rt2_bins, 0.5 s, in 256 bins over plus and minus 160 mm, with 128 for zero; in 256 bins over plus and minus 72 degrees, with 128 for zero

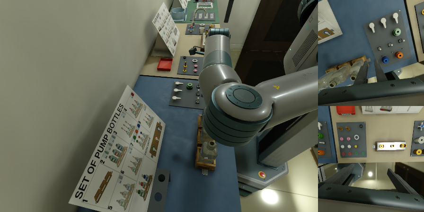R 440 -382 276, 0 0 -100, 0 -100 0, 128. L 453 206 145, -1 1 -100, -5 -100 -1, 24. Base. Camera 441 742 662, 28 -58 -77, -93 -36 -7

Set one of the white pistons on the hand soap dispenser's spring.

0 128 128 128 128 128 128 0 147 92 64 128 127 141 207 128 128 128
